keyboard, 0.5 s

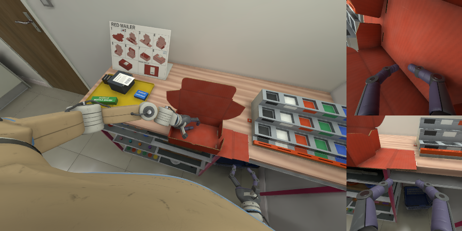R 323 661 122, 19 34 92, 98 0 -20, 50, tips 0 -33 146, 0 33 147. L 113 627 337, 65 73 20, -70 68 -21, 19, tips 0 16 144, 0 -19 146. Base. Head 17 57. Camera 1531, 0 84 54, 100 0 0

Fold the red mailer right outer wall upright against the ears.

R> d11 r8 w37 L> z37
